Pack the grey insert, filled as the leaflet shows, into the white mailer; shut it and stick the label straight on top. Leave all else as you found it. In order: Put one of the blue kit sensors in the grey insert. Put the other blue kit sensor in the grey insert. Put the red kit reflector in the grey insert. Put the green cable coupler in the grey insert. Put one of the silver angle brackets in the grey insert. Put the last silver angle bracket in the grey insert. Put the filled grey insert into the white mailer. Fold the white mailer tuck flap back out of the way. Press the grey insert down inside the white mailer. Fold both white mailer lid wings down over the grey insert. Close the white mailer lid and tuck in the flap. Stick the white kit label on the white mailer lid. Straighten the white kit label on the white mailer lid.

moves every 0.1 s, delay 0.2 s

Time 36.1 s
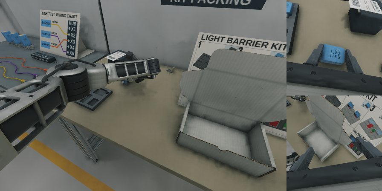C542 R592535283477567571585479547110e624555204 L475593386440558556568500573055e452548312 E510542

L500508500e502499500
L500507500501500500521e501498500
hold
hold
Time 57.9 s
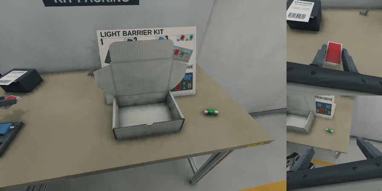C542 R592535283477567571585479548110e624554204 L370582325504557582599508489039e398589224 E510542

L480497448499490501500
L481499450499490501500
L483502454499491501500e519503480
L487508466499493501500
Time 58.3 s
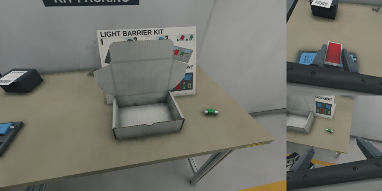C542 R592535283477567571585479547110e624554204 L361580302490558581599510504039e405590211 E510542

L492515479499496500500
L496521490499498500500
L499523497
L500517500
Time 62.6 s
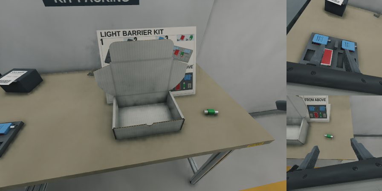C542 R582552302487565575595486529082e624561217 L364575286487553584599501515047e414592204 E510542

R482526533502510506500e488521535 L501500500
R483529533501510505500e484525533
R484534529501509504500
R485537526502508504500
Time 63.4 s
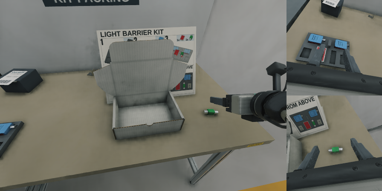C542 R569580326500561579600499501082e610580235 L368572284487553584599500515047e415592203 E510542

hold
R500500500
R500501500
R501509503
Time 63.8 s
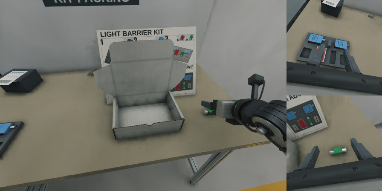C542 R568585329502561579600500498082e609582235 L368572284487553584599500515047e415592203 E510542

R502519506
R502522506
R502519504
R501516501
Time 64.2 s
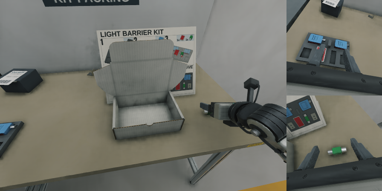C542 R568591331502561579600500498082e608584233 L368572284487553584599500515047e415592203 E510542

R500513500
R500509500
hold
hold
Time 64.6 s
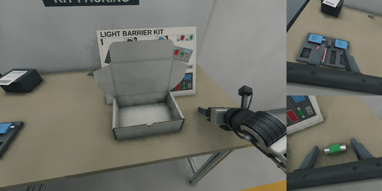C542 R568597331502561579600500498082e607585231 L368572284487553584599500515047e415592203 E510542

R500500500500501500467
hold
hold
hold
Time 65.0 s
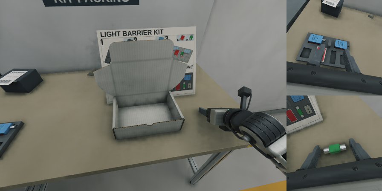C542 R569597331502561579600500497055e606586231 L368572284487553584599500515047e415592203 E510542

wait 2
R500485500500499500490
R498472500
R491468499499497500500
R481470497500494500500
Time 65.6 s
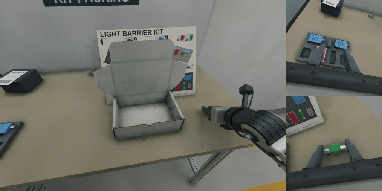C542 R568591331502561579600500498055e607584234 L368572284487553584599500515047e415592203 E510542

R467472495500489499500
R455474494500485499500
R450475493500483499500
R450475492500483499500
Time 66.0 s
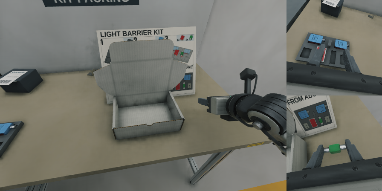C542 R555579329491561579599499513055e605583244 L368572284487553584599500515047e415592203 E510542

R450475492501483499500
R450475493501483499500
R450475492500483499500
R451475492500483499500
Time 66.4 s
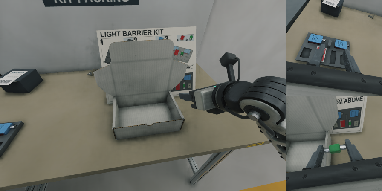C542 R533568326472561575593497537055e598581258 L368572284487553584599501515047e415592203 E510542

R451476492501483499500
R451476491501484499500
R451475491501484499500
R451475491501483499500
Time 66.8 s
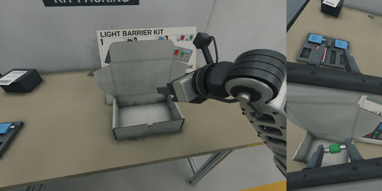C542 R512558322456561566581495559055e586575273 L368572284487553584599501515047e415592203 E510542

R451475491501483500500
R451475491501483500500
R451475491501483500500
R455477491501484500500
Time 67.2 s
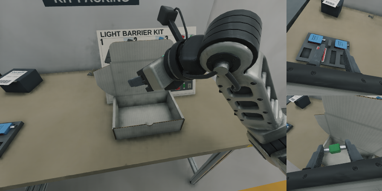C542 R491547318442561554564493577055e572566284 L368572284487553584599501515047e415592203 E510542

R472485494501490500500
hold
R500499500
R501500500
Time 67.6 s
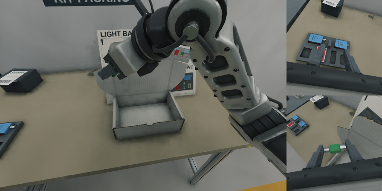C542 R478540316434561545551492586055e564560289 L368572284487553584599500515047e415592203 E510542

B500500501
B500500507
B500500517
B500500530
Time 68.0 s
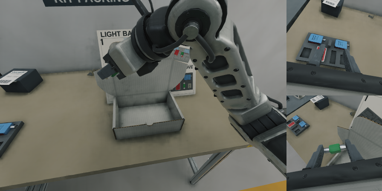C542 R478540316434560545551492585055e564560289 L368572284487553584599500515047e415592203 E510542

R499500500 L499500499 B500500543
B500500553
B500500562
B500500569
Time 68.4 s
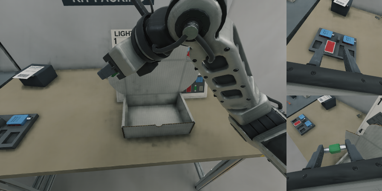C542 R478540316434560545551492585055e564560289 L368572284487553584599501515047e415592203 E510542

L500500499 B500500574
B500500576
B500500577
B500500575
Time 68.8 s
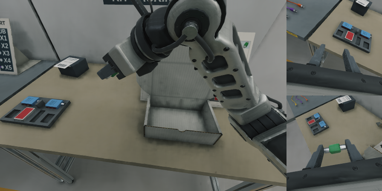C542 R478540316434560545551492585055e564560289 L368572283487553584599500515047e415592203 E510542

B500500571
B500500565
B500500558
L500500501 B500500548
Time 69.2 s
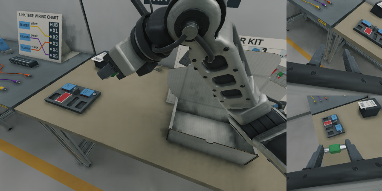C542 R478540316434560545551492585055e564560289 L368572284488553584599500514047e415592203 E510542

B500500537
B500500525
L501500501 B500500512
R501500500
